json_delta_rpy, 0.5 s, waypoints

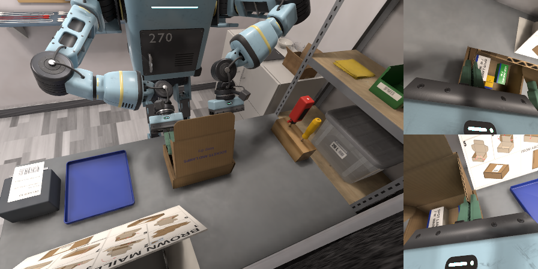R 532 -121 123, 91 -5 -40, -7 -100 -3, 2. L 538 78 158, 59 1 -81, 5 -100 2, 2. Base. Camera 903 -222 673, -57 31 -76, 34 93 12

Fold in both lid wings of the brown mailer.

{"right": {"position": {"x": -10.4, "y": -6.0, "z": -22.0}, "rotation": {"roll": -3.5, "pitch": -13.2, "yaw": 5.0}, "grip": 0.00}, "left": {"position": {"x": -19.7, "y": 3.7, "z": -22.5}, "rotation": {"roll": 2.8, "pitch": -13.4, "yaw": -5.5}, "grip": 0.00}, "base": {"forward": 0.2, "left": 0.1, "turn_left": 0.0}}
